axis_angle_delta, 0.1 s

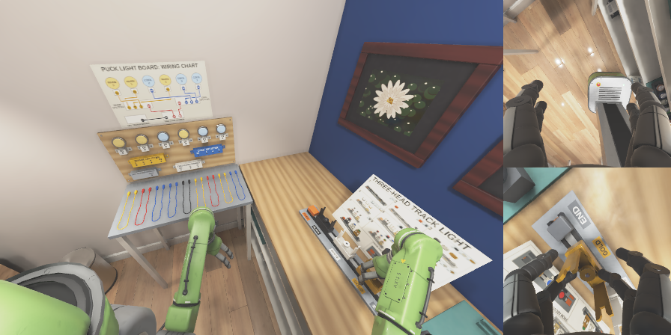R 438 -376 88, 0 0 -100, 0 100 0, 86, tips 18 -51 147, 18 51 146, -18 25 146, -18 -25 146. L 391 243 78, 0 0 -100, 0 -100 0, 126, tips 18 74 147, 18 -74 147, -18 -74 147, -18 74 147. Base. Camera 117 18 795, 77 17 -62, 22 -98 0

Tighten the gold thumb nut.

right position: 0.1 -0.6 0.0; rotation: 0.00 0.00 1.00 22.0; gripper: 8.6; thumb: 0.0 0.0 0.0; index: 0.0 0.0 0.0; middle: 0.0 0.0 0.0; ring: 0.0 0.0 0.0
left position: 0.0 0.0 0.0
base: 0.0 0.0 0.0
